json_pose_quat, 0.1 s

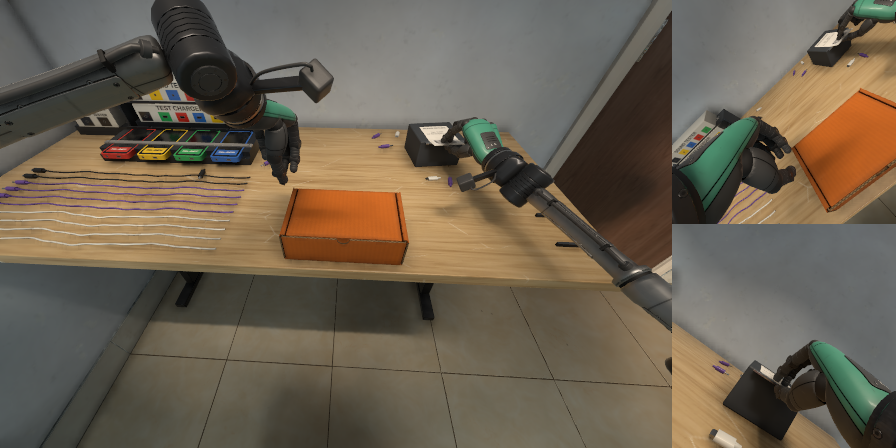R 787 -274 883, 79 20 -58, 56 13 82, 0, tips 15 39 124, 24 54 126, 7 54 125, -10 40 63, -21 39 57. L 564 83 951, 3 -1 -100, -98 20 -3, 19, tips 15 -30 124, 21 -64 125, 4 -64 125, -13 -64 122, -28 -67 109. Base. Head 0 31. Camera 195 0 1195, 71 0 -71, 0 -100 0
{"right": {"position": [0.787, -0.274, 0.883], "rotation": [0.282, 0.550, 0.697, 0.364], "gripper": 0.000, "thumb": [0.015, 0.039, 0.124], "index": [0.024, 0.054, 0.126], "middle": [0.007, 0.054, 0.125], "ring": [-0.010, 0.040, 0.063], "little": [-0.021, 0.039, 0.057]}, "left": {"position": [0.564, 0.083, 0.951], "rotation": [0.006, -0.631, 0.775, -0.013], "gripper": 0.019, "thumb": [0.015, -0.030, 0.124], "index": [0.021, -0.064, 0.125], "middle": [0.004, -0.064, 0.125], "ring": [-0.013, -0.064, 0.122], "little": [-0.028, -0.067, 0.109]}, "base": [0.000, 0.000, 0.000], "head": [0.002, 0.542]}

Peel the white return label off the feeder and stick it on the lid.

{"right": {"position": [0.792, -0.274, 0.902], "rotation": [0.282, 0.551, 0.697, 0.362], "thumb": [0.016, 0.045, 0.122], "index": [0.023, 0.047, 0.123], "middle": [0.006, 0.049, 0.123], "ring": [-0.010, 0.040, 0.061], "little": [-0.021, 0.039, 0.055]}, "left": {"position": [0.565, 0.083, 0.950], "index": [0.021, -0.064, 0.126], "middle": [0.004, -0.064, 0.126], "ring": [-0.013, -0.065, 0.122]}}
